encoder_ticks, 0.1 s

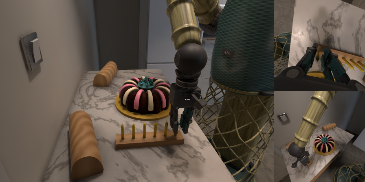R joints 128 -6 43 100 -47 -44 4, 643 179 83, 1 -1 -100, 92 -39 1, 21. Torso joints 662. Base. Camera 1012 528 462, -45 -77 -46, -87 49 2
3499,1977,2541,3187,1516,1544,2088,21,662,0,0,2048

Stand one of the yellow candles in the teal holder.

3497,1977,2539,3188,1515,1547,2089,7,663,0,0,2048
